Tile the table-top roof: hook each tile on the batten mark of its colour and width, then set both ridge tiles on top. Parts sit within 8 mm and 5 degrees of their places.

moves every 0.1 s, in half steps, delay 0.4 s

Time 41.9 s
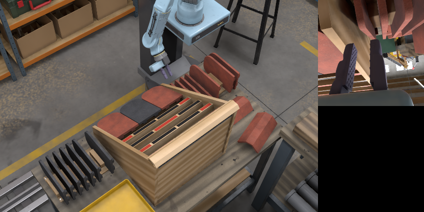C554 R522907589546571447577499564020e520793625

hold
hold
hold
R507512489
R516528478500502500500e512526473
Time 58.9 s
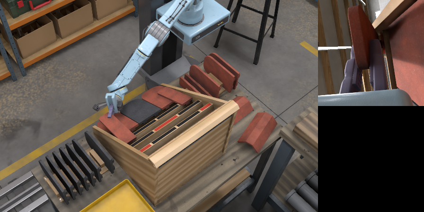C554 R452890509489486402513598485010e504850607

hold
hold
hold
R498500501502500499510
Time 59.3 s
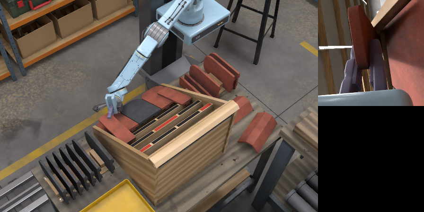C554 R451893510489485402513598483010e503852607

hold
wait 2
R499506503501500504500
R494516508506500506500
R490532514513500508500
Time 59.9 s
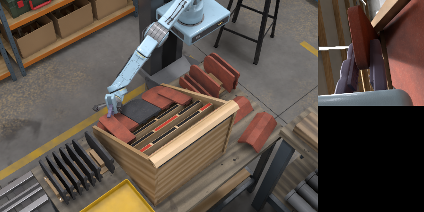C554 R451893510489486402514598484020e503852607

R485544518519500513500
R482548523517500513500
R479542526511500509500
R482530527507500502500
